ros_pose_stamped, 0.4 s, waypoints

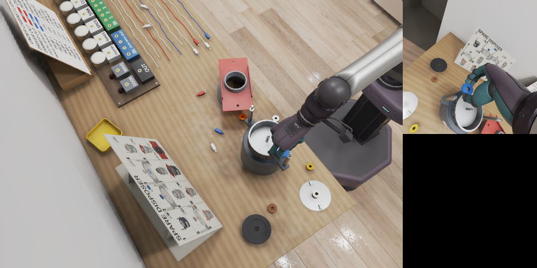R 661 62 274, 0 0 -100, 100 -2 0, 25, tips 15 25 124, 24 65 126, 6 66 125, -10 42 56, -22 41 51. Base. Camera 1023 260 1207, -18 -37 -91, -85 53 -5
pose: {position: {x: 0.6607, y: 0.0621, z: 0.2737}, orientation: {x: -0.714, y: -0.700, z: 0.000, w: 0.002}}
gripper: {position: 0.0249}
thumb: {thumb_x: 0.0152, thumb_y: 0.0253, thumb_z: 0.1244}
index: {index_x: 0.0235, index_y: 0.0645, index_z: 0.1255}
middle: {middle_x: 0.0061, middle_y: 0.0658, middle_z: 0.1254}
ring: {ring_x: -0.0100, ring_y: 0.0420, ring_z: 0.0561}
little: {little_x: -0.0218, little_y: 0.0412, little_z: 0.0509}
base: {forward: 0.0000, left: 0.0000, turn_left: 0.000}

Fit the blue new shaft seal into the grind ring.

pose: {position: {x: 0.6371, y: -0.0201, z: 0.2365}, orientation: {x: -0.712, y: -0.702, z: 0.001, w: 0.002}}
gripper: {position: 0.0105}
thumb: {thumb_x: 0.0162, thumb_y: 0.0411, thumb_z: 0.1203}
index: {index_x: 0.0231, index_y: 0.0573, index_z: 0.1235}
middle: {middle_x: 0.0057, middle_y: 0.0577, middle_z: 0.1226}
ring: {ring_x: -0.0103, ring_y: 0.0419, ring_z: 0.0564}
little: {little_x: -0.0208, little_y: 0.0398, little_z: 0.0519}
base: {forward: 0.0000, left: 0.0001, turn_left: 0.000}
